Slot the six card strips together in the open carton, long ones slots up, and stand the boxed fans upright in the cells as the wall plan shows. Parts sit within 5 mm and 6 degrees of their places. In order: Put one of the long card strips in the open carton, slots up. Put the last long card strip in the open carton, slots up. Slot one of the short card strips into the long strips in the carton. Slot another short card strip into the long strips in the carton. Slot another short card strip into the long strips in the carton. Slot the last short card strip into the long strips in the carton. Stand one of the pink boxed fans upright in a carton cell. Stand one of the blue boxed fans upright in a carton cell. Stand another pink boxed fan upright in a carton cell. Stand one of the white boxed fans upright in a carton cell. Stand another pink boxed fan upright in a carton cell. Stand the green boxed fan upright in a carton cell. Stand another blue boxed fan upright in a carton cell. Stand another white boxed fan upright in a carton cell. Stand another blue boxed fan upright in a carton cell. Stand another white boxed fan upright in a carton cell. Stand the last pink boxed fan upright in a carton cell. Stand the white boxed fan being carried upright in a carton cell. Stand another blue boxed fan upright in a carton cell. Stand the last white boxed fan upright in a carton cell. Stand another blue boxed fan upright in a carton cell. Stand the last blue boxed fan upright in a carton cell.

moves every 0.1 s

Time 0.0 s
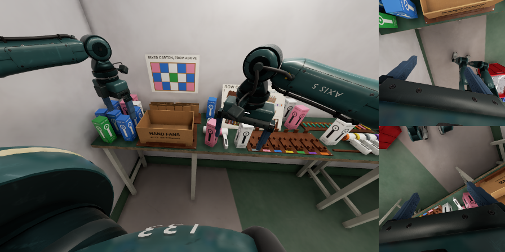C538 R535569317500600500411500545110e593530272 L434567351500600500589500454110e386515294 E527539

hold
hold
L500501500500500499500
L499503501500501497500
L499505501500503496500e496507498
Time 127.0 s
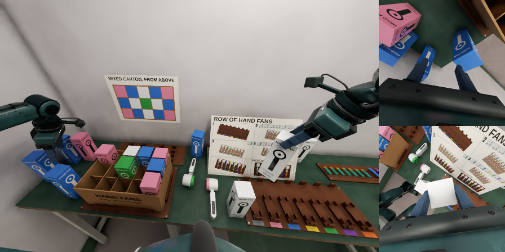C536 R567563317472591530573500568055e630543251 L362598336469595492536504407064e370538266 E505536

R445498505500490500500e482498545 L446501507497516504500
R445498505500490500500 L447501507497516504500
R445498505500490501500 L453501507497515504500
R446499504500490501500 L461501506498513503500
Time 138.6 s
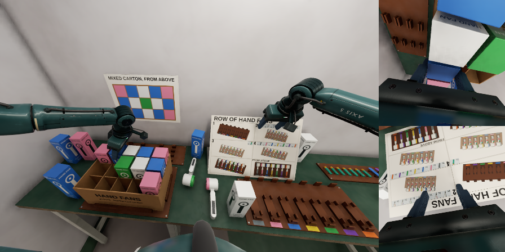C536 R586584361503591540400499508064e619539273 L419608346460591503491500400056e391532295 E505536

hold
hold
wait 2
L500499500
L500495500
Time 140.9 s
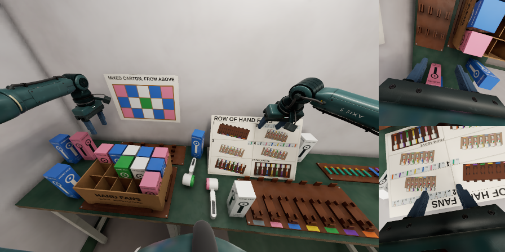C536 R586584361503591541400499508064e619539273 L393591369501600499492499400064e390533294 E505536

B500499500
B500496500
B500491500
B500486500
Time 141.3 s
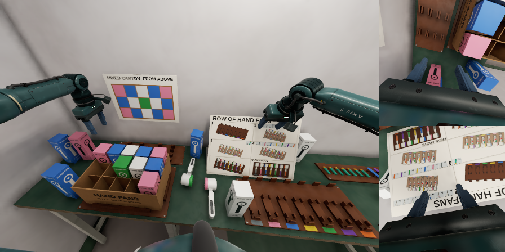C536 R586584361503591540400500508064e619539273 L393591369501600499492499400064e389533294 E505536

B500482500
B500478500
B500474500
B500471500
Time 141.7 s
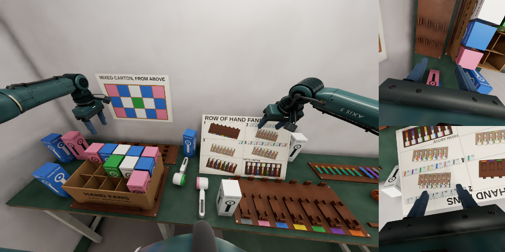C536 R586584361503591540400500508064e618539273 L393591369501600499492499400064e388533294 E505536

B500468500
B500466500
B500465499
B500464499
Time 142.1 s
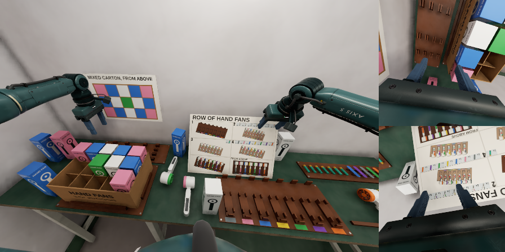C536 R586584361503591540400500508064e617539273 L393591369501600499492499400064e388533294 E505536

B500463500
B500464500
B500465500
B500466500
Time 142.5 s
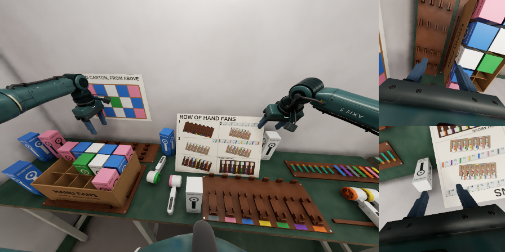C536 R586584361503591540400499508064e617539273 L393591369501600499492499400064e388533294 E505536

B500468500
B500471500
B500474500
B500477500
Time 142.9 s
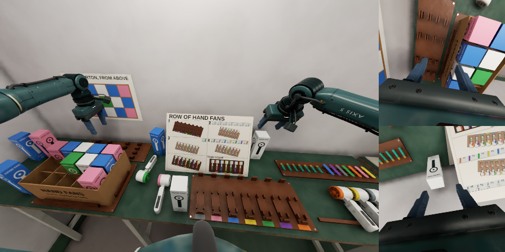C536 R586584361503591540400499508064e618539273 L393591369501600499492499400064e388533294 E505536

B500481500
B500486500
B500490500
R499500500
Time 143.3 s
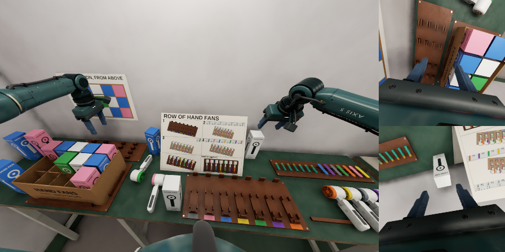C536 R586584361503591541400499508064e619539273 L393591369501600499492499400064e389533294 E505536

hold
hold
hold
hold
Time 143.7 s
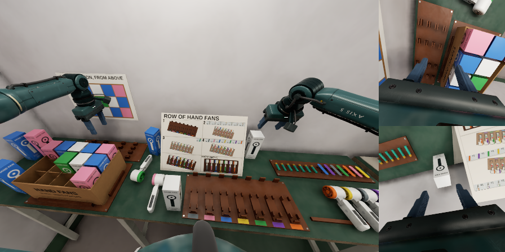C536 R586584361503591540400499508064e619539273 L393591369501600499492499400064e390533294 E505536

hold
hold
R500499504
R501497509 L500500501
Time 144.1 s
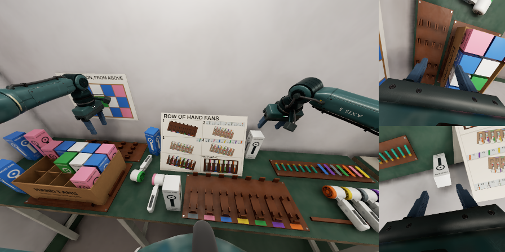C536 R586584362503591540400500508064e619539273 L393591369501600499492499400064e390533294 E505536

R501494518
R501492525 L500501500
R501496529
R501503527
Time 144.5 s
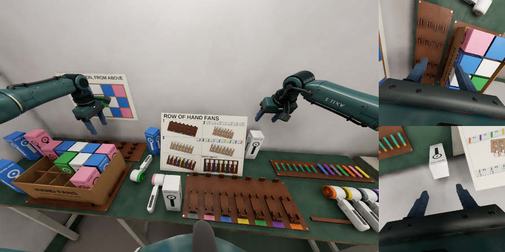C536 R586582373503592540400499508064e613538280 L393591369501600499492499400064e390533294 E505536

R501518517
R501531507
R501534501
R500529500
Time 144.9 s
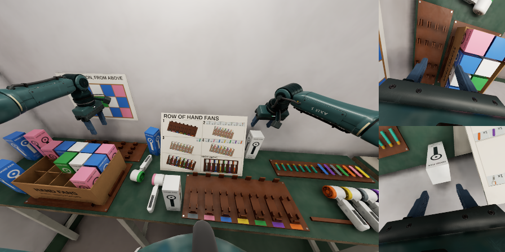C536 R586594377503591540400499508064e610543283 L393591369501600499492499400064e390533294 E505536

R500521500
R500513500
R500506499
hold
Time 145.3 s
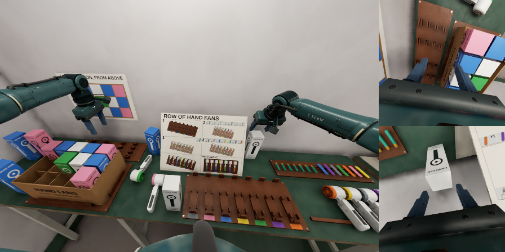C536 R586599376503591541400499508064e610546283 L393591369501600499492499400064e390533294 E505536

hold
R500500500
R500501500
R500505500
R500511500
R500520501
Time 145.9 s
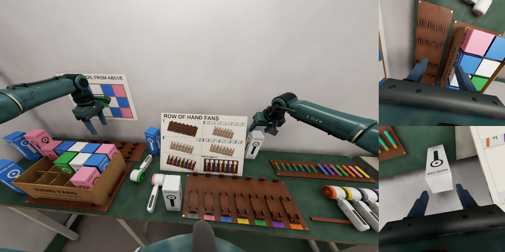C536 R586601376503591541400499508064e610547283 L393591369501600499492499400064e390533294 E505536

R500527501500500499496
R500524500
R500515500501500500496
R500506500
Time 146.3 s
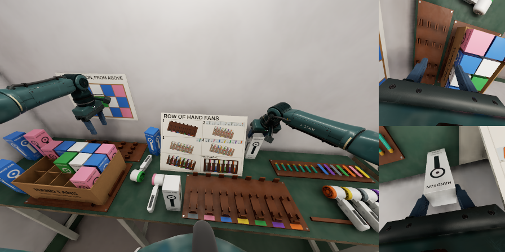C536 R586611376503591541400500508057e609551283 L393591369501600499492499400064e390533294 E505536

R500502500500500500496
hold
hold
R500494500
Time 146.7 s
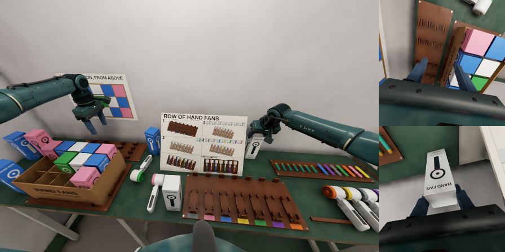C536 R586611376503591541400500508055e609551284 L393591369501600499492499400064e390533294 E505536

R500487500500500500496
R500473501
R500462500
R500452500
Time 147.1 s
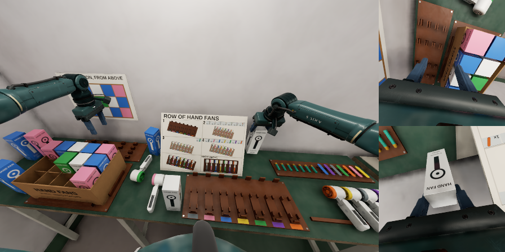C536 R586598377503591541400500508055e610546283 L393591369501600499492499400064e390533294 E505536

R500447500
R500445500
R500445500
R499445500
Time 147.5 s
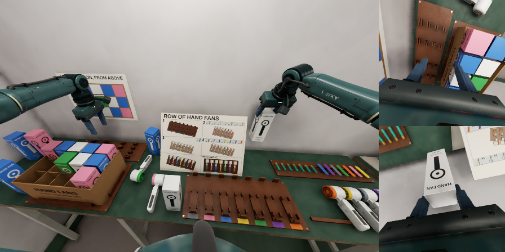C536 R587574377503591541400500508055e609537284 L393591369501600499492499400064e390533294 E505536

R499444500
R497445498
R494446495
R487448490
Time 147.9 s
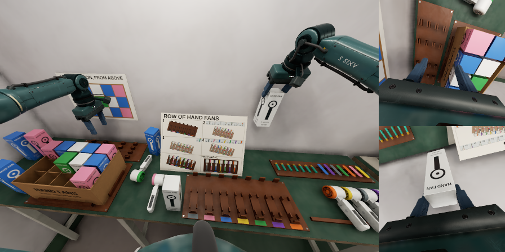C536 R584550375503591541400500508055e606526285 L393591369501600499492499400064e390533294 E505536

R481452485
R473460479e495479497
R466470473e498482495
R461482469e501488494
